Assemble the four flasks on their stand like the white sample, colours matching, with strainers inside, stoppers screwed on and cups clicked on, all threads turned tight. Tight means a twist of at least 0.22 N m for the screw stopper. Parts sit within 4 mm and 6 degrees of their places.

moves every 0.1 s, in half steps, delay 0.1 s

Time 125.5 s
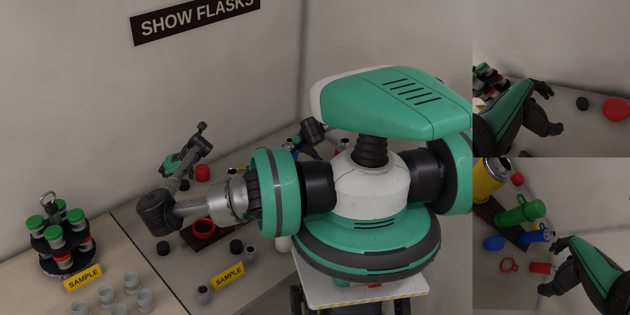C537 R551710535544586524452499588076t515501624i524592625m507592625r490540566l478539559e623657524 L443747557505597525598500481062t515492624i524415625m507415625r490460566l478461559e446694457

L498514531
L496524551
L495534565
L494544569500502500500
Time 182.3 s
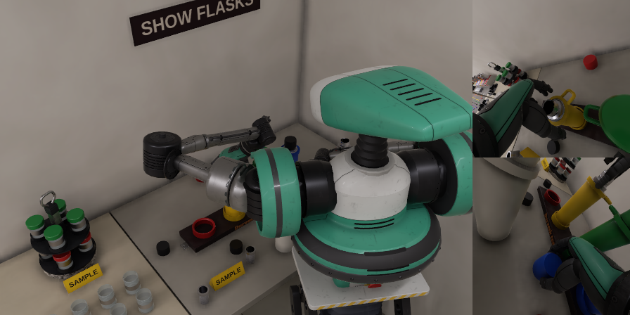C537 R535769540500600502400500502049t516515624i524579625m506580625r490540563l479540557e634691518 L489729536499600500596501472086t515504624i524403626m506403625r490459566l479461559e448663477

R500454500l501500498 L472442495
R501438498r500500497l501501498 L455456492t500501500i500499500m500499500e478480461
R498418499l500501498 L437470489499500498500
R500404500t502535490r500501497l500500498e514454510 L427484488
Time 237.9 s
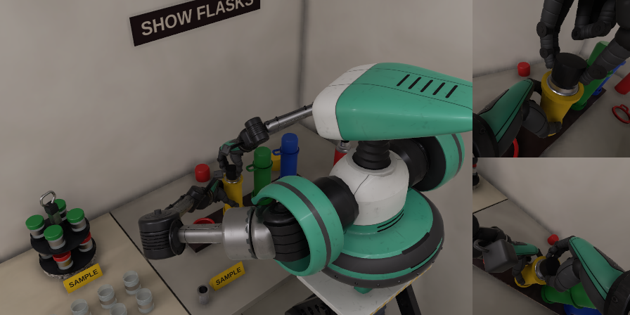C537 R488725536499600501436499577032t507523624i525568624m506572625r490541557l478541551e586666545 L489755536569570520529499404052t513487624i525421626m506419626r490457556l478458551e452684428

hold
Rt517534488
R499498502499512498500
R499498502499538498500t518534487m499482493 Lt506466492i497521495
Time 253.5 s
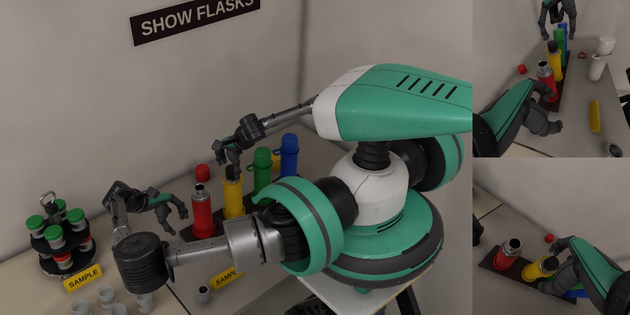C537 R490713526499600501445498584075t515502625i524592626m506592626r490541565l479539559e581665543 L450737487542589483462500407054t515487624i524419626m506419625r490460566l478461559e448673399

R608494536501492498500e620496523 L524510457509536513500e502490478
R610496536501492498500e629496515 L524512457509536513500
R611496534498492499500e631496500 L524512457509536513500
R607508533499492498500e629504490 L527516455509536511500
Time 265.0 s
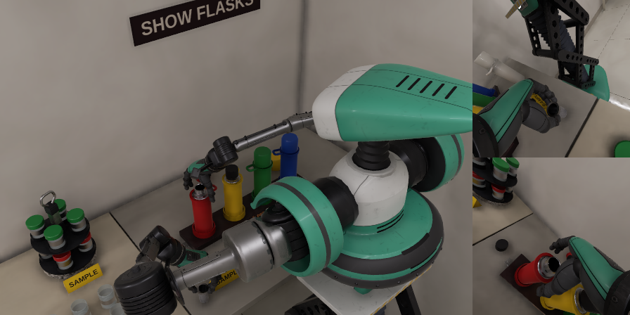C537 R464728518500600501425499566085t515497624i524598626m506597625r490540566l479539559e563671533 L468761451501600499401501485026t515475624i524435626m506433625r490460563l479461556e453672380

R516444523503492497500 L500426523r500500497l500500498
R527454537505488495500t500503500i500498500m500497500 L499426541r500500497l500500498
R542466559508480494500t500504500i500496500 L497428565500500500500
R552474574510474492500 L496428584r500499498l500499498
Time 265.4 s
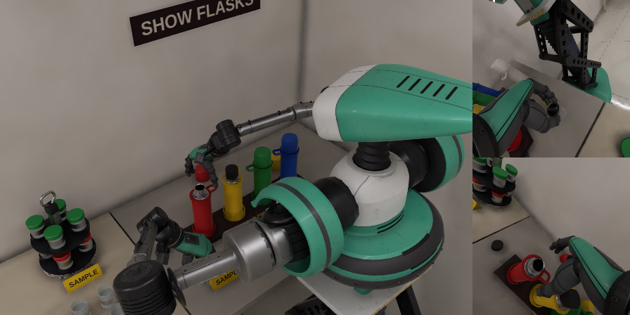C537 R467718522501600503421499562084t515497624i524597626m506596625r490540566l479539559e567667535 L468748456501600500401501485026t515475624i524435626m506433625r490460560l479460554e453670380

R559480587510472492500t500503500i499500500m500498500e576482540 L496428592e477496570
R563482588512470493500t500508500i499498500m500495500r500500498l500500498e579482536 L495428594
R567486589512470493500t500499500i500499500m500500501r501500500l500500501e583488531 L496430592r499499498l500499499
R567490589514470494500l500500501e582496525 L496432590
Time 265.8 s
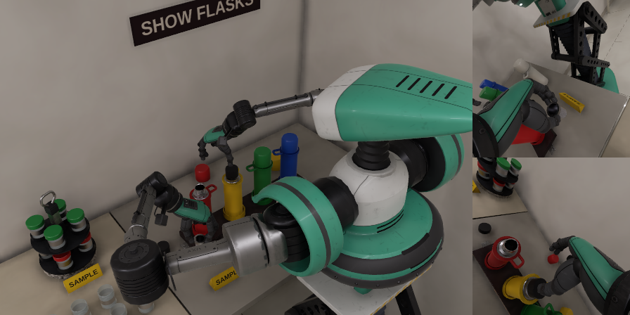C537 R479713540505599512411499545075t515503624i523594626m506592625r490540566l479539559e582663543 L467733474501600500401501485026t515475624i524435626m506433625r490459558l479459552e448670393

R566490591514470495500m500502500r500500501e584494519 L496428592
R567498589514468495500 L496430592r500498499
R567506589516468496500 L496430592
R565516588516470496500 L496436590
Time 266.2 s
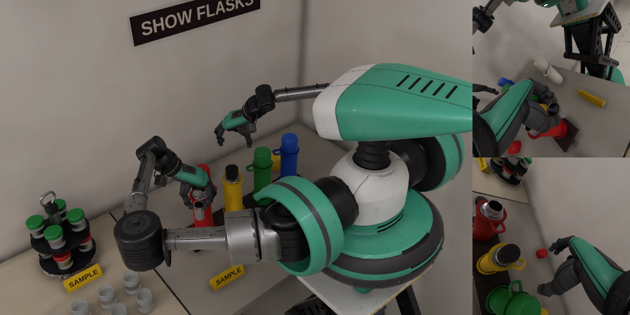C537 R495711561504597525402499521078t515500624i524593626m506593625r490540566l478539560e603663548 L465717496501600500401501485026t515475624i524435626m506433625r490458556l478458551e447667416

R564532586515472498500 L496454584
R562544583515472498500 L495472578
R561550581515472500500e553518496 L496494561
R561552581515472500500e547516494 L498508545
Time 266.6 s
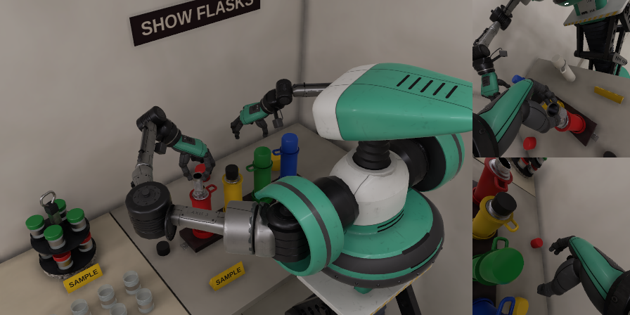C537 R508718579500593536400500501078t515500624i524593626m506593625r490540566l478539560e616667548 L465708513501600499401501485026t515475624i524435626m506433625r490457556l478458551e451665433

R559554578514472502500e539520494 L498510522501498502500
R560554577514472502500 L500504506e501494504
R558554576514474502500
R555558571512476501500 Lt502488498
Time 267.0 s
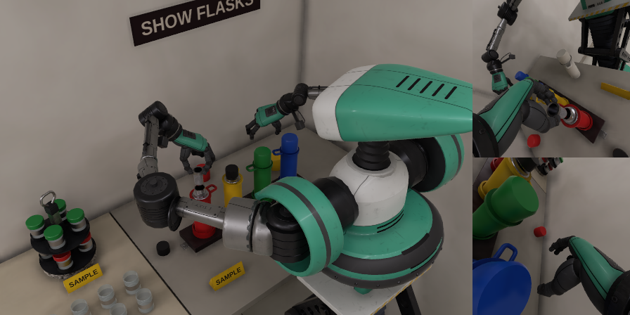C537 R519728594492590543401499483078t515500624i524593626m506593625r490540566l478539560e622670547 L464710518500600500401500484026t515475624i524435626m506433625r490457556l478458551e452665436

R544564558510480503500
R530564541508484502500
R515570523506490502500
R506576508
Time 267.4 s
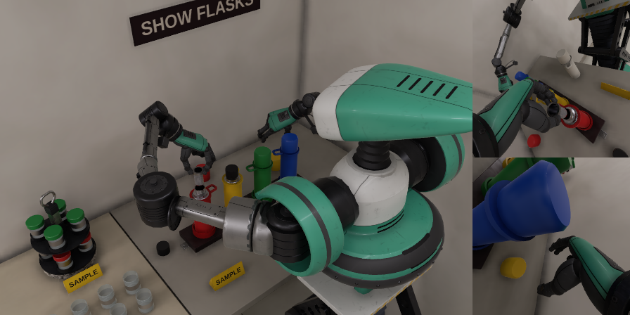C537 R529743607484587547405500468078t515500624i524593626m506593625r490540566l478539560e622680545 L465710518500600500401500484026t516476625i524436626m506433625r490457556l478458551e452665436

R502566501
R502546501
R500524500
hold
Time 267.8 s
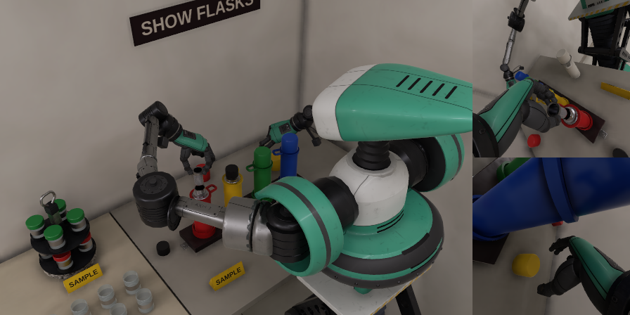C537 R529755608484586548405500468078t515500624i524593626m506593625r490540566l478539560e619686544 L464710517500600500401500484026t516476625i524436626m506433625r490457556l478458551e452665436

hold
hold
hold
L500504500
L500508500498500499500
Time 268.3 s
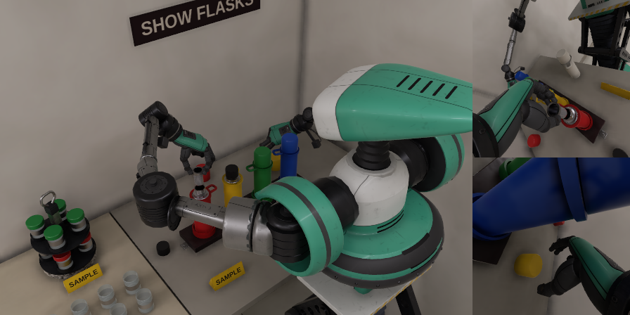C537 R529755608484586548405500468078t515500624i524593626m506593625r490540566l478539560e619686544 L464710518500600500401500484026t516476625i524436626m506433625r490457556l478458551e452665436

L500516500496500499500
L500524500
L500532500
L500536500
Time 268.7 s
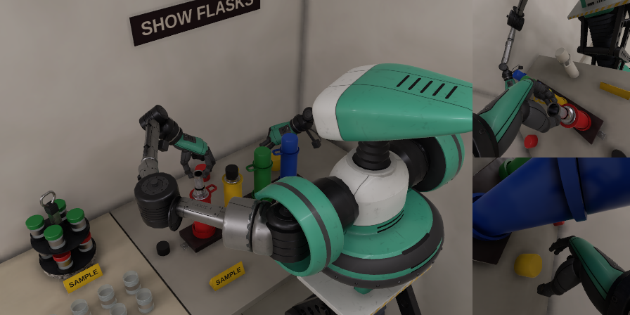C537 R529755608484586548405500468078t515500624i524593626m506593625r490540566l478539560e619686544 L464714517501600498401500484026t516476625i524436626m506433625r490457556l478458551e452666436

L500540500
L500538500
L500532500
L500524500
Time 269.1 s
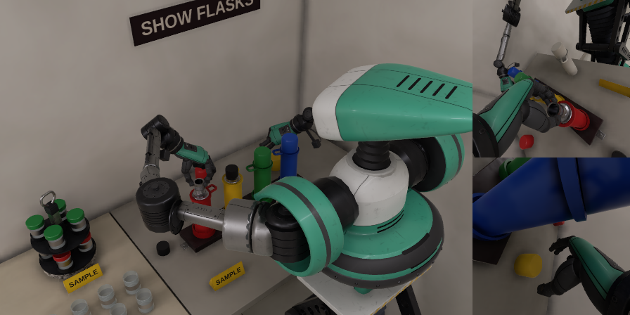C537 R529755608484586548405500468078t515500624i524593626m506593625r490540566l478539560e619686544 L464723518501600498401500484026t516476625i524436626m506433625r490457556l478458551e452670437

L500516500
L501510498
hold
L500504500
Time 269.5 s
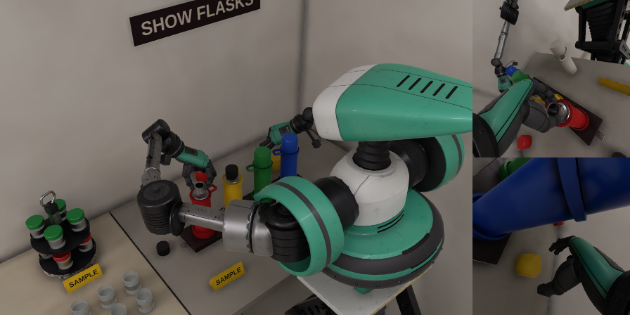C537 R529755608483586548405500468078t515500624i524593626m506593625r490540566l478539560e619686544 L465725517501600498401500484026t516476625i524436626m506433625r490457556l478458551e453671437

Lt501487497m500505500
hold
R500502500 Lt501490498i499506498m500503499
R500508500 Lt500497500i500502500m500501499
R500516500t500502500i500499500m500498500 Lt500501500i500499500m500500499
R499524498t500503500i499500500 Lt500501500i500499500m500499500
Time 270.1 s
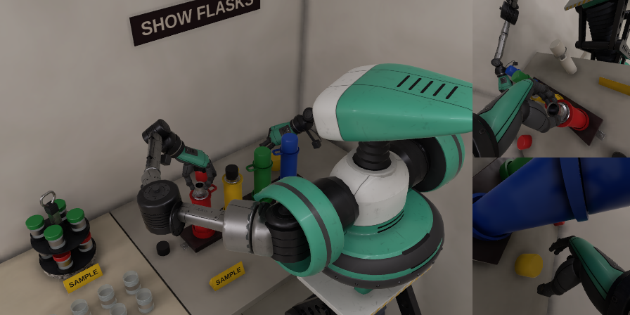C537 R529756608484586548405500468078t515500624i524593626m506593625r490540566l478539560e619686544 L465725518501600498401500484027t516476625i525436626m507433625r490457556l478458551e453671437

R499532498501500498500t501511501i500496500m500495500r500500498l501500498 Lt500502500i500498500m500498500
R500540500t500501500i500501500m500499500r500499500l501500500e484514498 Lt500502500i500497500m500497500
R500540500t500507500i500497500m500496500r500500499l500500499e482516497 Lt500505500i499493500m500494500r500501501l500501501
R500534500t500498499i500499499r500500501l500500501e486516496 Lt500509499i499486499m500489500r500501502l500500503
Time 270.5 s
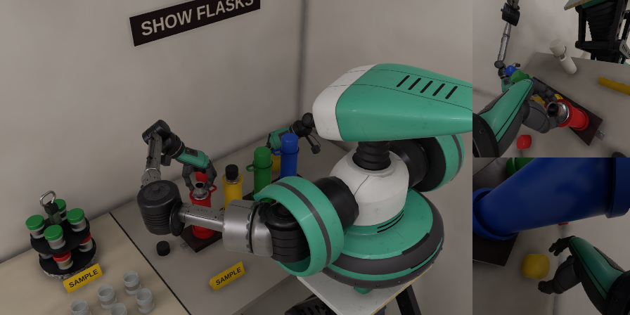C537 R529764607484586548405501468069t515506625i524592626m506590625r490540565l479539559e616690543 L464726518501600498401500484033t516479625i525432626m507430625r490457556l478458551e453672437

R502526499t500502500i500497500m500495500 Lt500510499i499486499m500488500r500502506l500501504e499492502
R501518498t500503500i500496500m500495500 Lt500507500m500492500r500501504
R500506500i500494500m500495500 Lt500503500l501502504
Ri500496500m500495500 Lr500502503
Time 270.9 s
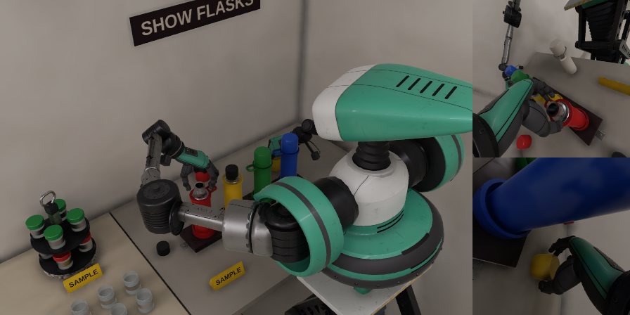C537 R529768607484586548405501468064t515508625i523588626m506585625r490540566l479539560e614692542 L464725518501600498401500484055t515488624i524418625m507419625r490459561l478459555e453671437

R500500500t500503500i500496500m501495500 Lr500502503l501501503
Rt500503500i500495500m501495500 Li500501500r500501503
Rt500503500m500495500 Lr500500502l500500502
Rt500499500i500495500m500501500 L501496498
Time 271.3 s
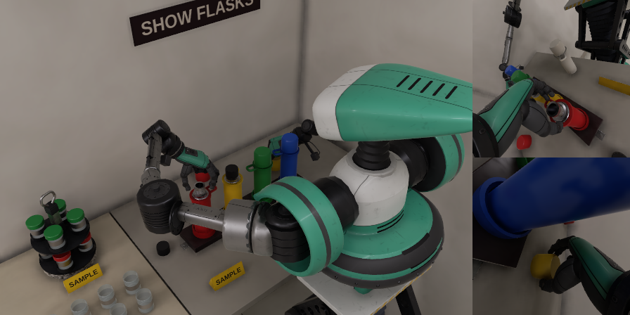C537 R529769607484586548405501468054t515511625i523581625m507580625r490540566l479539560e614692542 L464726518501600498401500484056t515489624i524418625m507418625r490461564l479461559e453671437

Ri500495500m500501500 L499488498r500499501
Ri500499500 L495476496r500499501
Rt501514498i500495499m500492498r500500499l500500499 L488464492
R500498500t502528495i499489498m499486496r500500497l501500497 L479460486
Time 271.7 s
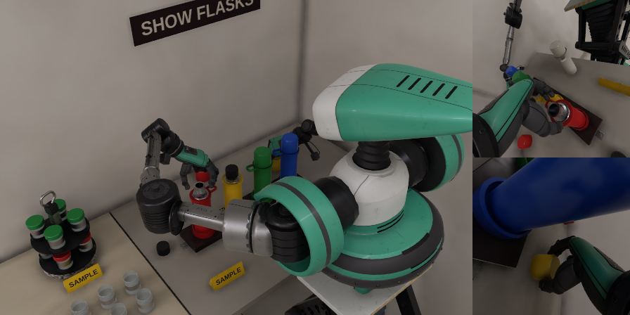C537 R529769607484586548405501468055t515509625i524578626m507580625r490540566l479539560e614692542 L464723517501600498401500484056t515489624i524418625m507418625r490460565l478461560e452670436

R500488500t502536492i499484497m499483495 L468464475
R500472500i498483497r500500497 L456474465t500501500i500499500m500499500
R500452500t502535491i498481496m500481495r500500497l501500497 L450484462
R501432498 L450492462e491492479
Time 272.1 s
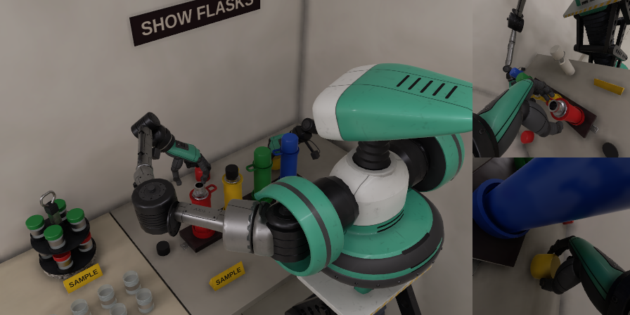C537 R529765607484586548405501468049t515513624i524578625m506578625r490540563l479539557e616689543 L456716512501600498401500484057t515489624i524418625m507418625r490460566l478461560e450667431

R501412498r500500497 L459498468e493492479
R501400498r500500497l500500498 L469498477
R497402495 L483502487
R491404487e522454504 L495496496
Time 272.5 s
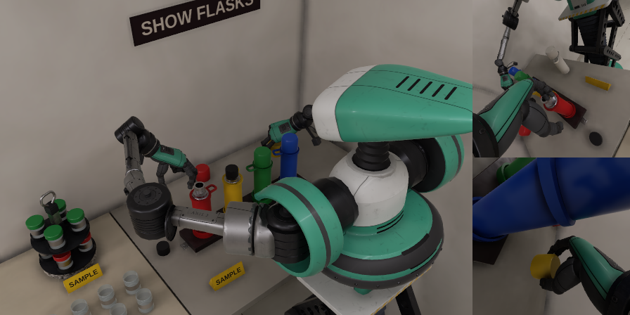C537 R529750607484586548405501468049t515513624i524578625m506578625r490540560l479539554e621682545 L449716506501600498401500484058t515490624i524417625m507417625r490460566l478461560e449667428

R482416466i498482497r500501498l500501499e517454505
R473422449e516458502
R464430434e510466503
R458428426r499501499l500501499e506470502
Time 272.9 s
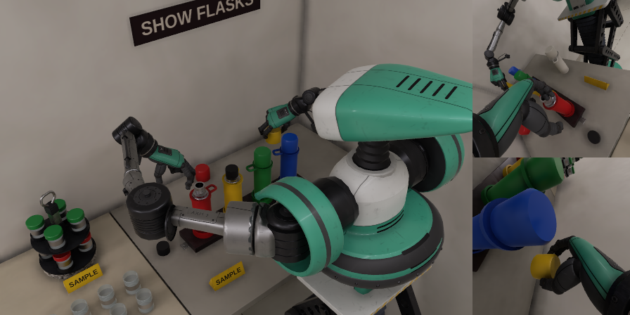C537 R526732601484586548405501468049t515513624i524578625m506578625r491540557l479540552e625673546 L448715506501600498401500484058t515490624i524417625m507417625r490460566l478461560e449666428

R457430424e497470503
R457428424
R457430422r500502499l500501499
R458434420
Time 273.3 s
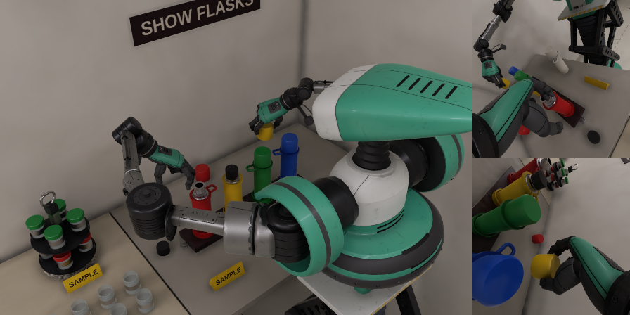C537 R516715584484586548405501468049t515513624i523578625m506578625r490541556l478541551e625665546 L448715506501600498401500484058t515490624i524417625m507417625r490460566l478461560e449666428

R454444417
R453458415
R448478409e457484507
R447492405e453484506
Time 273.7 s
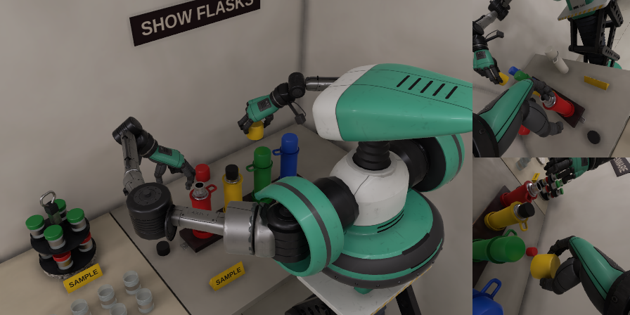C537 R507705568484586548405501468049t515513624i523578625m506578625r490543556l478542551e620663547 L448715506501600498401500484058t515490624i524417625m507417625r490460566l478461560e449666428

R446504402
R447508405
R451516412
R460518425
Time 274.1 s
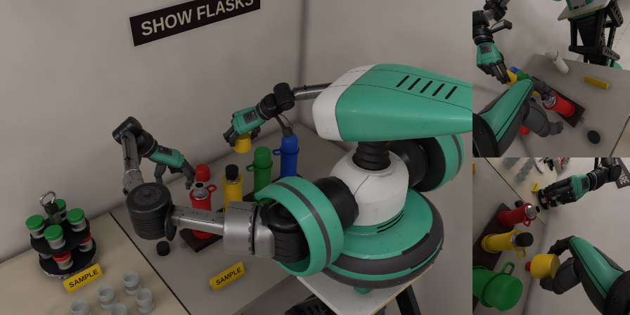C537 R496705549484586548405501468049t515513624i523578625m506578625r490543556l478542551e609661548 L448715506500600498401500484058t515490624i524417625m507417625r490460566l478461560e449666428

R470518444
R480518461499498502500
R491512481
hold
